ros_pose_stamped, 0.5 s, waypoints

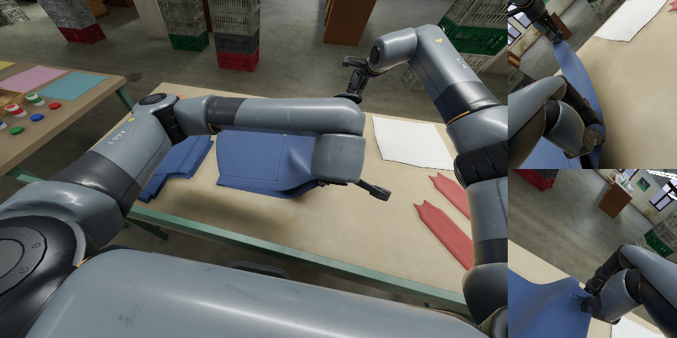R 780 -245 943, 7 -1 -100, 98 -18 8, 0, tips 16 32 124, 24 48 124, 6 49 125, -13 48 121. L 405 -137 901, 2 -1 -100, -95 31 -3, 0, tips 16 -32 122, 23 -46 124, 6 -45 123, -13 -48 121. Base. Head 10 55. Camera 121 12 1304, 57 10 -82, 17 -99 0
right_pose: {position: {x: 0.7804, y: -0.2453, z: 0.9426}, orientation: {x: 0.767, y: 0.641, z: 0.024, w: 0.029}}
right_gripper: {position: 0.0001}
right_thumb: {thumb_x: 0.0159, thumb_y: 0.0318, thumb_z: 0.1236}
right_index: {index_x: 0.0236, index_y: 0.0481, index_z: 0.1241}
right_middle: {middle_x: 0.0056, middle_y: 0.0488, middle_z: 0.1248}
right_ring: {ring_x: -0.0126, ring_y: 0.0477, ring_z: 0.1206}
left_pose: {position: {x: 0.4047, y: -0.1375, z: 0.9013}, orientation: {x: -0.589, y: 0.808, z: -0.011, w: 0.006}}
left_gripper: {position: 0.0000}
left_thumb: {thumb_x: 0.0164, thumb_y: -0.0319, thumb_z: 0.1220}
left_index: {index_x: 0.0234, index_y: -0.0465, index_z: 0.1235}
left_middle: {middle_x: 0.0056, middle_y: -0.0449, middle_z: 0.1233}
left_ring: {ring_x: -0.0126, ring_y: -0.0476, ring_z: 0.1210}
base: {forward: 0.0000, left: 0.0000, turn_left: 0.000}
head: {pan: 0.173, tilt: 0.959}

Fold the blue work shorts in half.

right_pose: {position: {x: 0.7869, y: -0.2026, z: 0.9782}, orientation: {x: 0.756, y: 0.653, z: 0.036, w: 0.039}}
right_gripper: {position: 0.0000}
right_thumb: {thumb_x: 0.0215, thumb_y: 0.0687, thumb_z: 0.1068}
right_index: {index_x: 0.0215, index_y: 0.0277, index_z: 0.1130}
right_middle: {middle_x: 0.0056, middle_y: 0.0369, middle_z: 0.1180}
right_ring: {ring_x: -0.0126, ring_y: 0.0479, ring_z: 0.1209}
left_pose: {position: {x: 0.4047, y: -0.1118, z: 0.9223}, orientation: {x: -0.596, y: 0.803, z: -0.003, w: 0.003}}
left_thumb: {thumb_x: 0.0206, thumb_y: -0.0612, thumb_z: 0.1093}
left_index: {index_x: 0.0219, index_y: -0.0280, index_z: 0.1135}
left_middle: {middle_x: 0.0056, middle_y: -0.0373, middle_z: 0.1189}
left_ring: {ring_x: -0.0130, ring_y: -0.0473, ring_z: 0.1208}
base: {forward: 0.0002, left: 0.0000, turn_left: 0.000}
